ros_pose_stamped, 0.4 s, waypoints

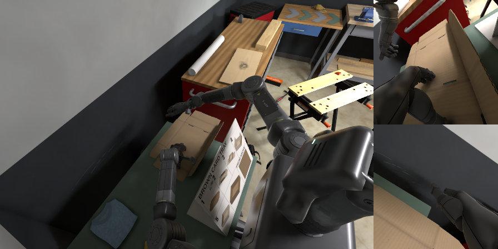R 586 -453 856, 14 15 -98, 99 2 14, 0, tips 64 96 80, 23 80 105, 4 84 111, -13 79 106, -32 68 91. L 440 -237 816, 0 -2 -100, -24 97 -2, 96, tips 16 10 123, 21 -105 124, 4 -106 125, -12 -106 122, -28 -105 102. Base. Camera 167 184 1689, 31 -57 -76, -89 -46 -2
right_pose: {position: {x: 0.5859, y: -0.4534, z: 0.8556}, orientation: {x: -0.693, y: -0.714, z: -0.104, w: 0.003}}
right_gripper: {position: 0.0000}
right_thumb: {thumb_x: 0.0641, thumb_y: 0.0955, thumb_z: 0.0796}
right_index: {index_x: 0.0232, index_y: 0.0804, index_z: 0.1049}
right_middle: {middle_x: 0.0045, middle_y: 0.0842, middle_z: 0.1111}
right_ring: {ring_x: -0.0133, ring_y: 0.0787, ring_z: 0.1056}
right_little: {little_x: -0.0320, little_y: 0.0684, little_z: 0.0909}
left_pose: {position: {x: 0.4400, y: -0.2369, z: 0.8157}, orientation: {x: 0.118, y: -0.993, z: 0.011, w: 0.000}}
left_gripper: {position: 0.0960}
left_thumb: {thumb_x: 0.0156, thumb_y: 0.0102, thumb_z: 0.1228}
left_index: {index_x: 0.0210, index_y: -0.1055, index_z: 0.1239}
left_middle: {middle_x: 0.0040, middle_y: -0.1061, middle_z: 0.1251}
left_ring: {ring_x: -0.0125, ring_y: -0.1065, ring_z: 0.1218}
left_little: {little_x: -0.0283, little_y: -0.1045, little_z: 0.1021}
base: {forward: 0.0000, left: 0.0000, turn_left: 0.000}

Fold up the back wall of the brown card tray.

right_pose: {position: {x: 0.5932, y: -0.4720, z: 0.8646}, orientation: {x: -0.714, y: -0.690, z: -0.116, w: -0.019}}
right_thumb: {thumb_x: 0.0645, thumb_y: 0.0956, thumb_z: 0.0797}
right_index: {index_x: 0.0233, index_y: 0.0800, index_z: 0.1052}
right_middle: {middle_x: 0.0045, middle_y: 0.0841, middle_z: 0.1110}
right_ring: {ring_x: -0.0136, ring_y: 0.0787, ring_z: 0.1058}
right_little: {little_x: -0.0318, little_y: 0.0688, little_z: 0.0911}
left_pose: {position: {x: 0.4403, y: -0.2352, z: 0.8122}, orientation: {x: 0.120, y: -0.993, z: 0.006, w: 0.000}}
left_gripper: {position: 0.0955}
left_thumb: {thumb_x: 0.0155, thumb_y: 0.0095, thumb_z: 0.1226}
left_index: {index_x: 0.0211, index_y: -0.1055, index_z: 0.1238}
left_middle: {middle_x: 0.0033, middle_y: -0.1042, middle_z: 0.1256}
left_ring: {ring_x: -0.0124, ring_y: -0.1063, ring_z: 0.1218}
left_little: {little_x: -0.0278, little_y: -0.1050, little_z: 0.1017}
